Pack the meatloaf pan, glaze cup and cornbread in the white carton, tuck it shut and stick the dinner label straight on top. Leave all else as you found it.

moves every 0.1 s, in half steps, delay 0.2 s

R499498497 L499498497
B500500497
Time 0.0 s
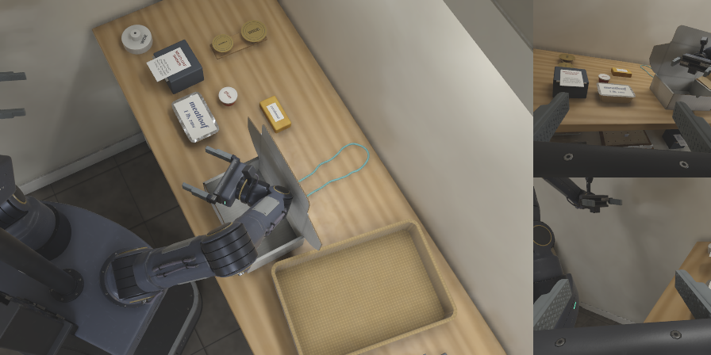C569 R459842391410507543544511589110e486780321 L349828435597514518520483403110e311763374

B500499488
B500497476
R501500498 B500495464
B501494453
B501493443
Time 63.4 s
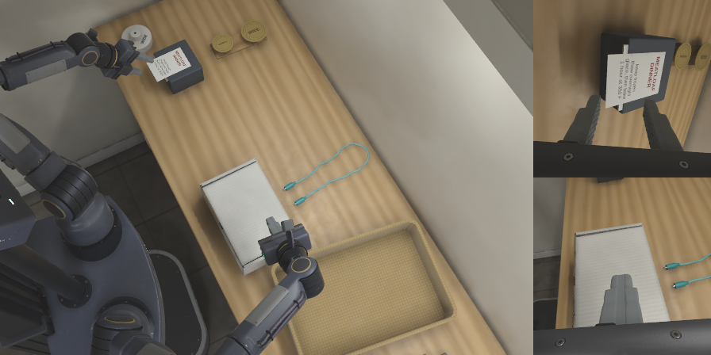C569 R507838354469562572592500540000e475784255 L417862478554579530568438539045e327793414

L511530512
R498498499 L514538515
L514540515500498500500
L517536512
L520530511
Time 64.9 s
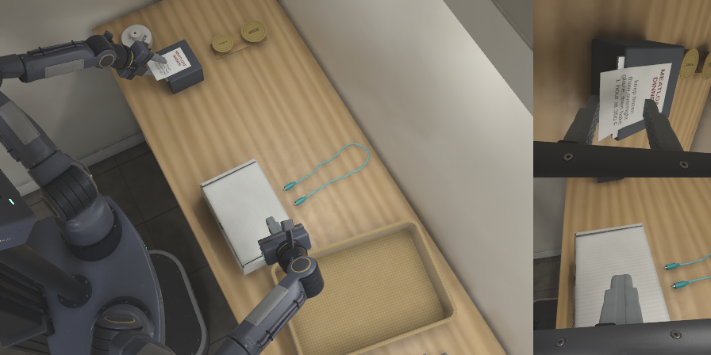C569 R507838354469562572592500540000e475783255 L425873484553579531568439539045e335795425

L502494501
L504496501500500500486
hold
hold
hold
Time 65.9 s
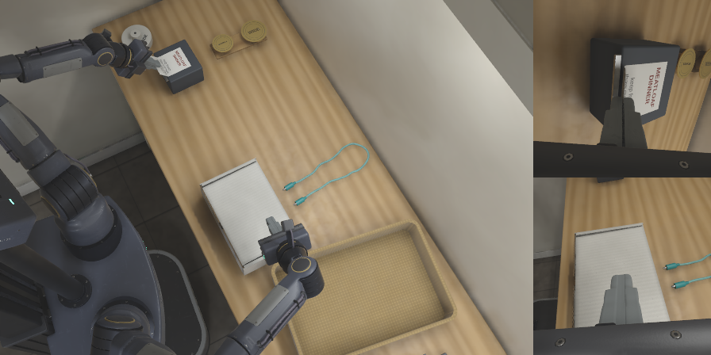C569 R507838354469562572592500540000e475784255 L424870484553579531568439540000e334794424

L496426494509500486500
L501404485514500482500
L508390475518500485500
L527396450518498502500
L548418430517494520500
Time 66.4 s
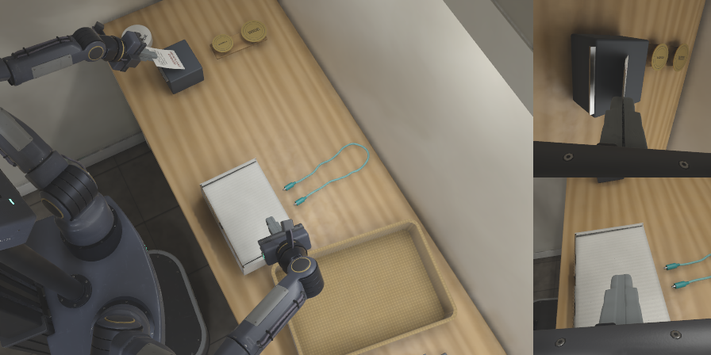C569 R507838354469562572592500540000e475783255 L424855483559572535563431536000e329793417

L565442412517492533500
L569458405522490537500e590422450
L572470404527488532500e581450476
L572474404532488525500
L574484402535492516500
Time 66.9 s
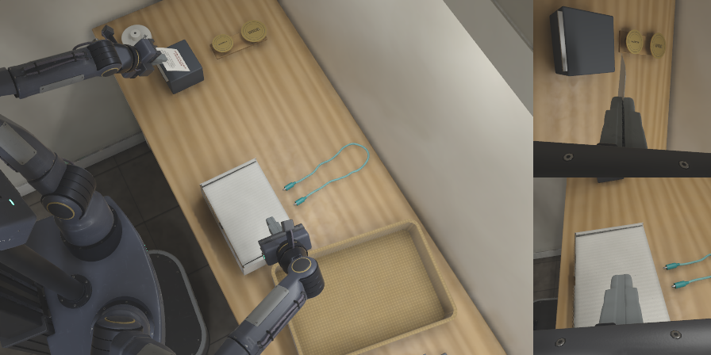C569 R507838354469562572592500540000e475783255 L435836468547574548571436529000e344771400

L579492402537494508500
L577502399536498499500
L577510395534504492500
L570516395526510485500
L570522390520514479500
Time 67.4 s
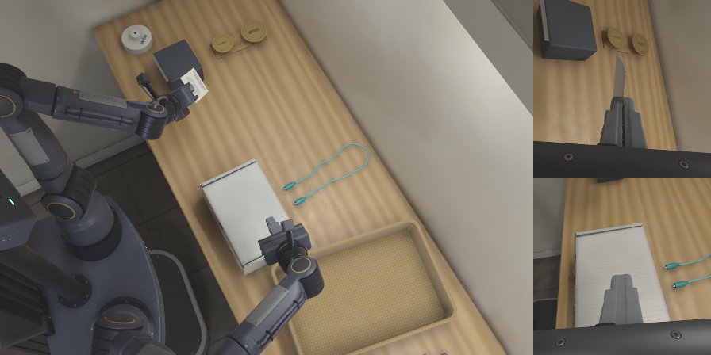C569 R507838354469562572592500540000e475783255 L457832440529560575580442515000e369763399

L565528387513516473500
L559534385506520468500e594500445
L553536378497524465500
L544536380488524465500
L536536377476524463500
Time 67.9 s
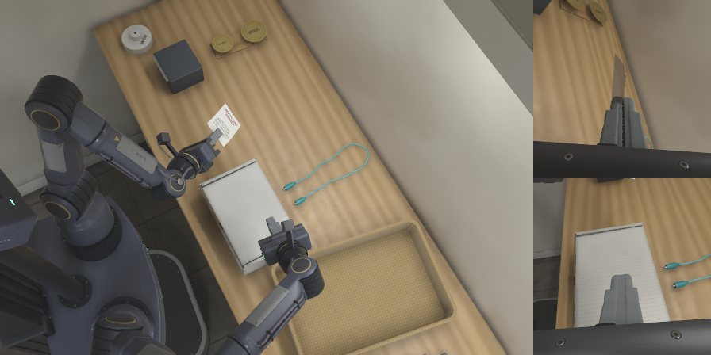C569 R507838354469562572592500540000e475783255 L475839411549538578567426495000e397761389

L530536371468526462500
L519532378461524464500
L513528389461522466500
L509520416468516475500
L503512446478510484500
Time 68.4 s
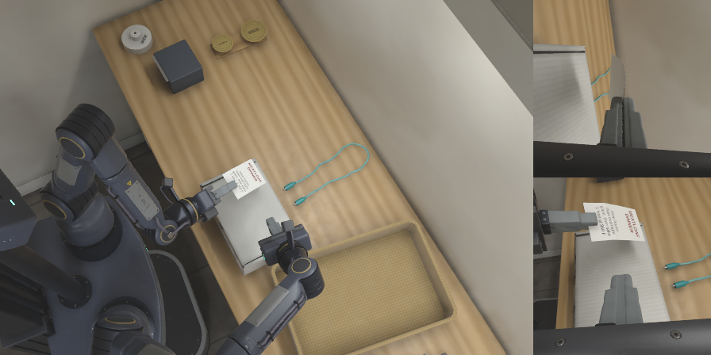C569 R507838354469562572592500540000e475783255 L485848378575532558538408501000e412764376

L501504473488506492500
hold
hold
hold
hold
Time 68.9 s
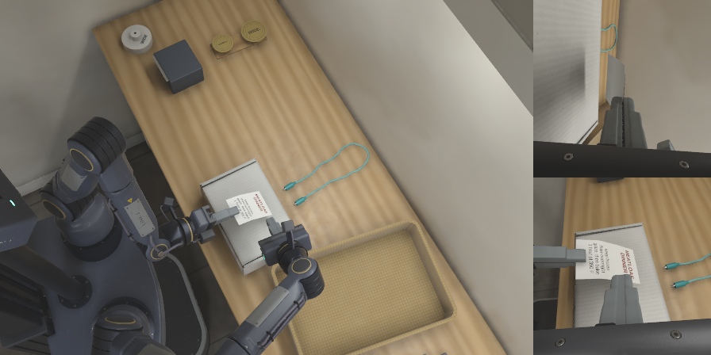C569 R508838354469562572592500540000e475783255 L487851365584529545526404514000e417766371

hold
L496498505
hold
L497500503
hold
hold
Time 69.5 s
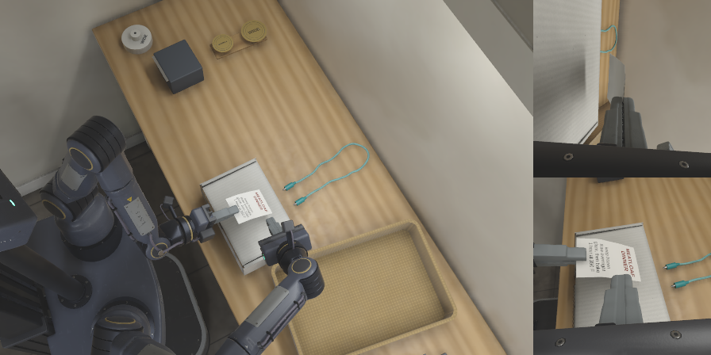C569 R508838354469562572592500540000e475783255 L487851366584530545526404514000e417766372

L497516503
R497502503498500499500 L496536505
R496516513490504497500 L497540503
R493534529481508494500 L497536501
R487560553468514489500 L497530501
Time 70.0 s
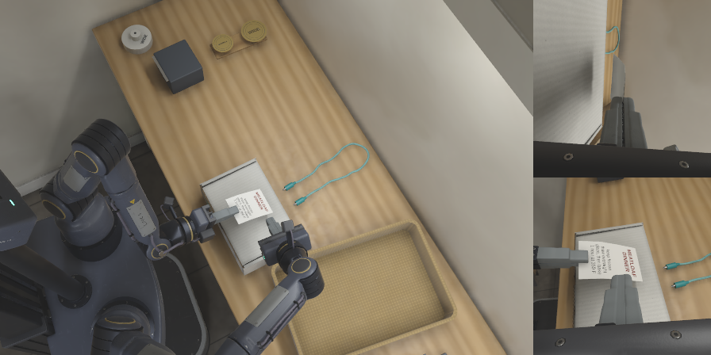C569 R507838354469562572592500540000e475783255 L487854366584529545526404514000e420768370

R486580569456518488500 L497528503
R485586571452518484500 L497528501
R488580561459516484500e508496604 L497526501
R488572544474512489500e512508578 L496524499
R489562528489506496500 L498522499
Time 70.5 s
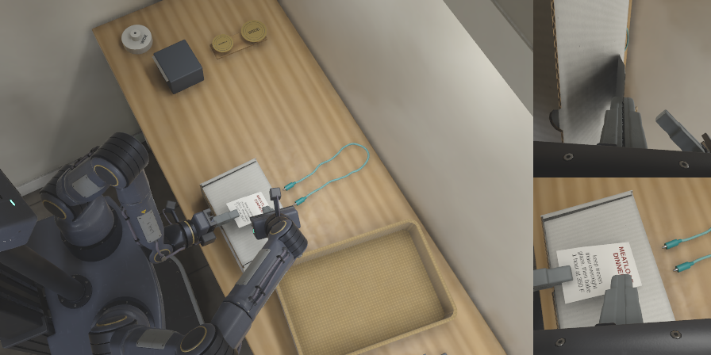C569 R505855367483583553596502528000e476780273 L487864366584529545526404514000e429773365

R492546512496502499500 L498514499
R494530504
R495520503
R497514501
R498508499
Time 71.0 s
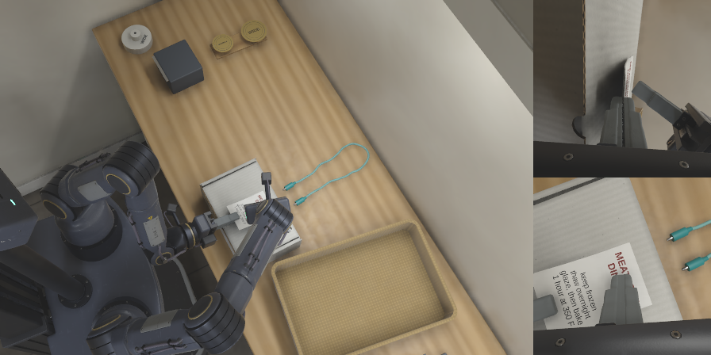C569 R503870374490590543597500523000e479782285 L487869366584529545526404514000e433777362

hold
hold
hold
hold
L499498497
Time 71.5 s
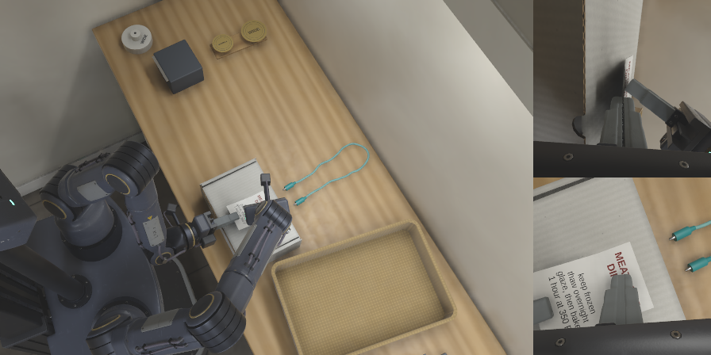C569 R503871375490590543597500523000e480783286 L486868366584529545526404514000e433777363

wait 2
L499498497500500500514
L499496497
L499494497
L498494499
L498494499
L494494498
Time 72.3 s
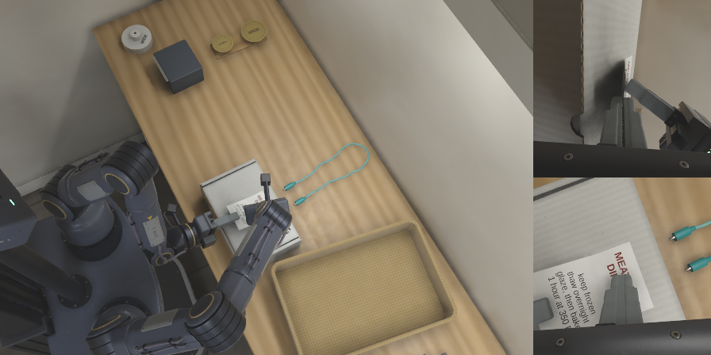C569 R503871375490590543597500523000e480783286 L487868366584530546526404514000e433776363

L484494492496500505500
R498500499 L470492488494500511500
R494490498 L465486493490500518500
R485478493 L465478503488500523500
R469478486 L468460527484500530500
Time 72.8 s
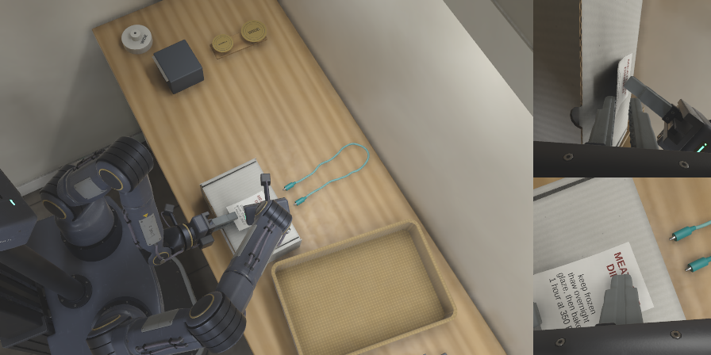C569 R503871375490590543597500523000e480783286 L484867365583533545529406516014e429774364

R456492479 L472448552482500536500
R463504484 L472446579481500534500
R477512488 L473450594484500529500
R489516494 L474460597488500523500
R495516496 L479464588489502520500
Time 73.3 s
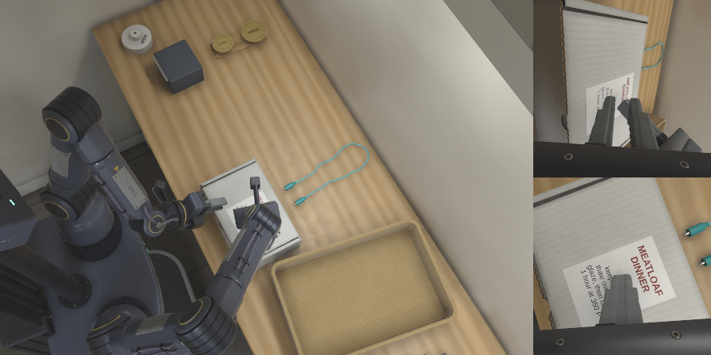C569 R496869371490590543597500523000e475779282 L476857374570560538553420529014e400762388

R496510499 L483474564493502515500
R497502497 L489482541497500510500
R493490496 L494490519
R486478491
R470478484
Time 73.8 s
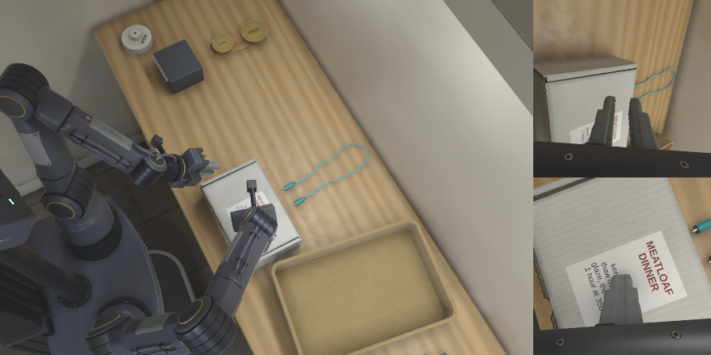C569 R495872370490590543597500523000e476779282 L471849394560574531565433535014e375762399

R459492478
R464504482
R477512488e501500492
R489516494
R495518496
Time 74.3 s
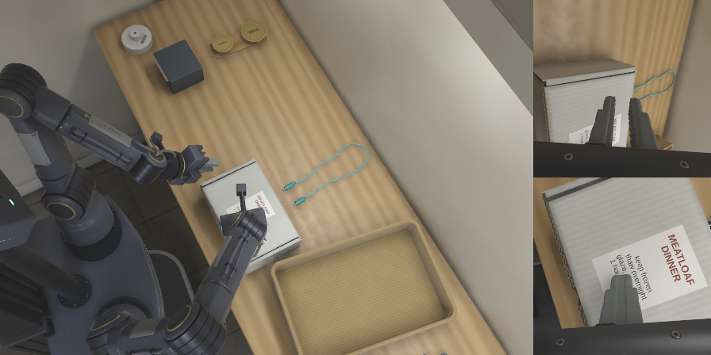C569 R488869366490590543597500523000e471775279 L471848395559574532565433535014e375762399

L498500499
hold
R496504499
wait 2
R496486499 L498498499500500500540
R497466497500500500540 L498498499500500500540
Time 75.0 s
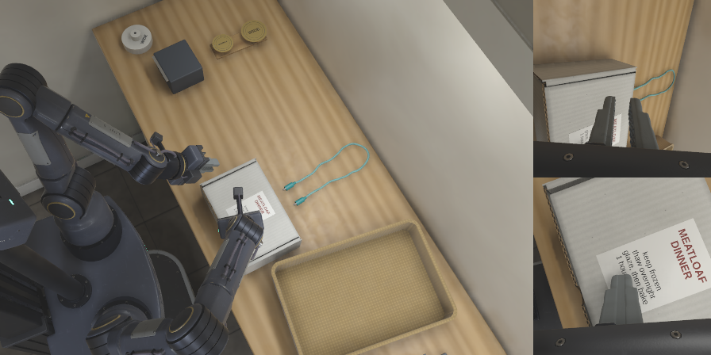C569 R487872366490590543597500523000e472776279 L471848395559574532565433535014e375762399

R504444489506498502540 L498498499500500500540
R513436473511498504540 L498498499500500500540
R531438449523496506540 L499498497500500500540
R543448432533494509540 L499498497500500500529
R553450416539494511540
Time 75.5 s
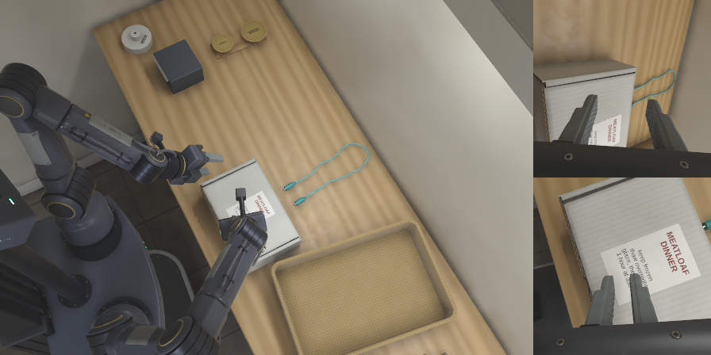C569 R488861362488587548597500524023e468773272 L471848395559574532565433535058e375762399

R554448412541494511535e491528406
R550450419539492511500
R545456428535494509500
R533466445527496507500
R518478466517496506500
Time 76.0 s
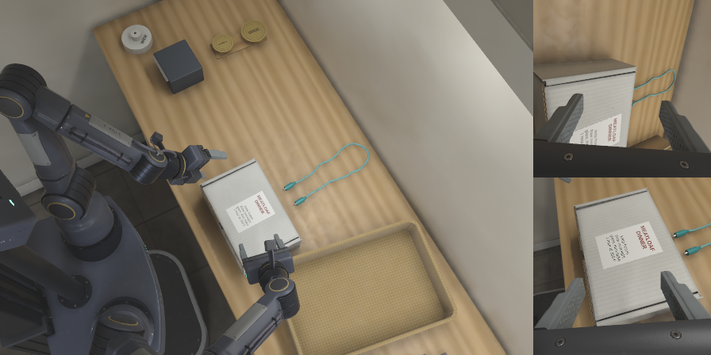C569 R501849343478568571596501529080e465778249 L471848395559574531565433535080e375762399

R508488484
R501496496
hold
hold
hold
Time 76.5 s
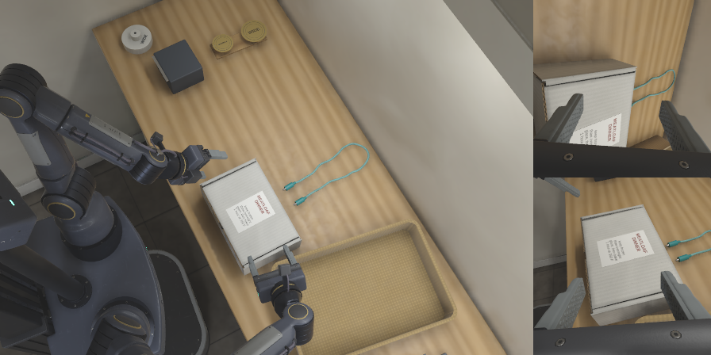C569 R506844335474556579595500531080e465781243 L471848395559574532565433535080e375762399

hold
R497500501
hold
hold
hold
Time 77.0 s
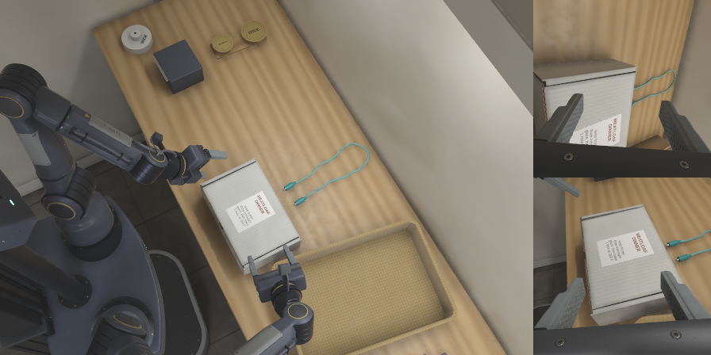C569 R506844335474556579595500531080e465781243 L471848395559574532565433535080e375762399

hold
hold
